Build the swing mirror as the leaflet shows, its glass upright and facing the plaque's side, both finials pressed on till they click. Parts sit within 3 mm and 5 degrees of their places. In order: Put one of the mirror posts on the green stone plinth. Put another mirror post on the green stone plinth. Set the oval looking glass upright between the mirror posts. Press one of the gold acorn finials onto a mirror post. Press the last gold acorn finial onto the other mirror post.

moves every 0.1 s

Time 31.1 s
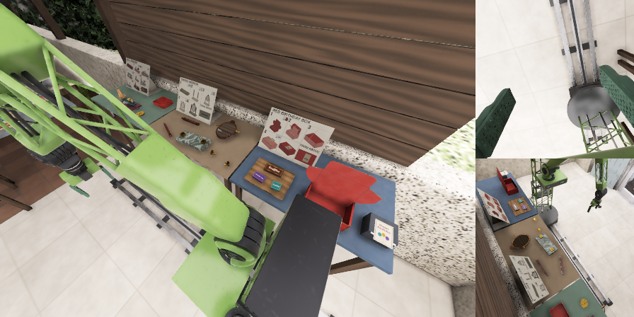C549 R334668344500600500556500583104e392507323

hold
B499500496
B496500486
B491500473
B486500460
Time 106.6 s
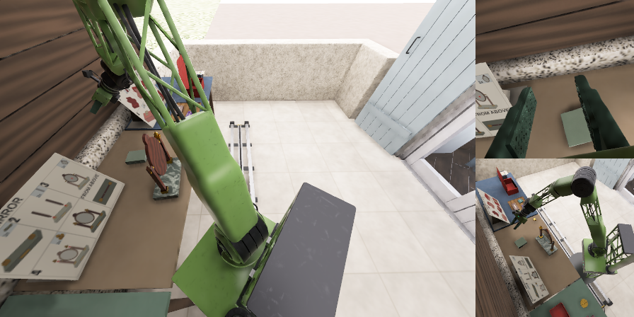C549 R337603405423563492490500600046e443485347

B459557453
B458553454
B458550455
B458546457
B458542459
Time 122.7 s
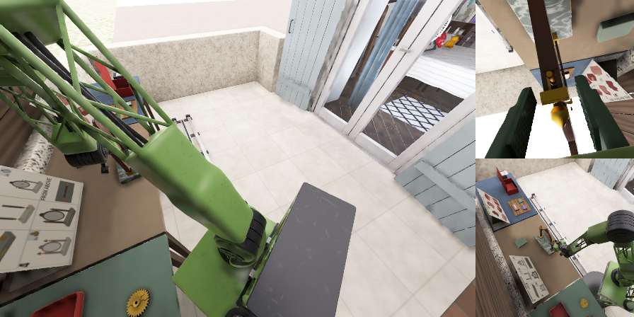C549 R348638377457562566416500445046e414490319

R501497497
R504492494
R508485489
R511480485500501500540
R515475482499502502540
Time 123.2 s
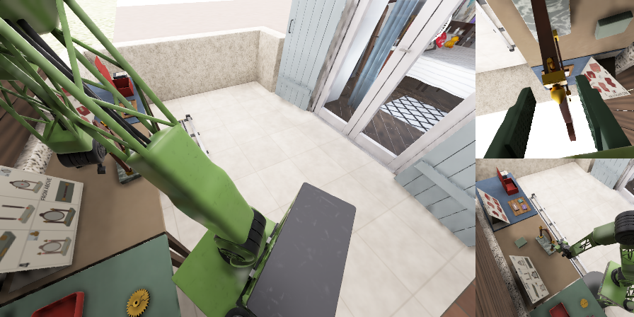C549 R351630371457562566416499446052e420486315

R520472485497505504540
R531477502495510508540
R538486521493514512532
R540496534493515513500
R538501538494514512500
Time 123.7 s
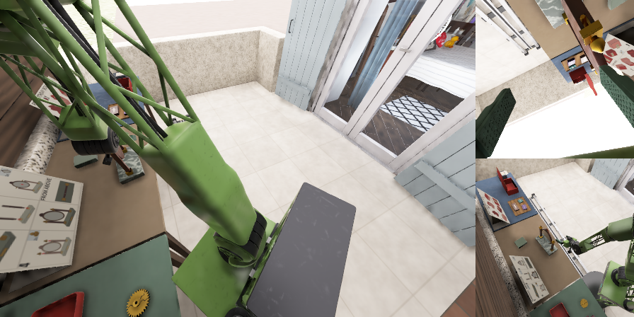C549 R370622379460561568408478467104e436478314

R535503538494512510500
R533502535495510508500
R526500525497507506500
R516500515499504503500
R507499507500502501500
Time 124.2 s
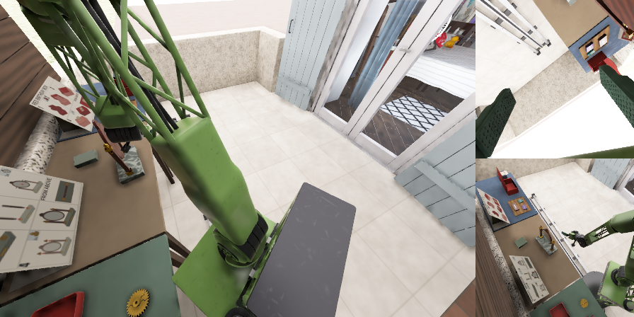C549 R383623392462561569408465481104e444477323

hold
R500500500
hold
hold
hold
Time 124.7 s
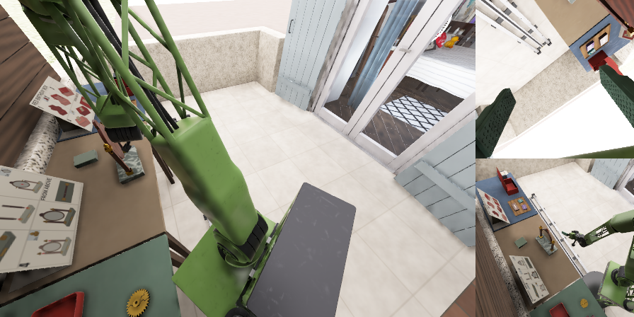C549 R384623393462561570408465481104e444477324

hold
hold
hold
hold
hold
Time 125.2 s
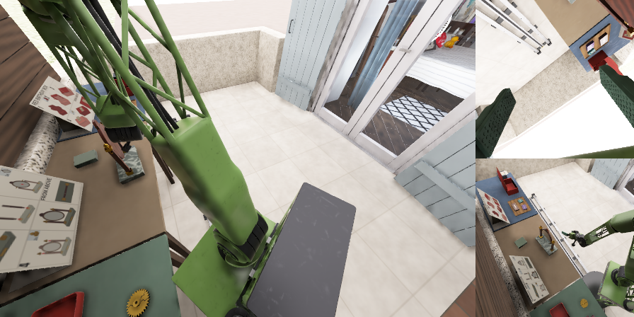C549 R384623393462561570408465481104e444477324

done
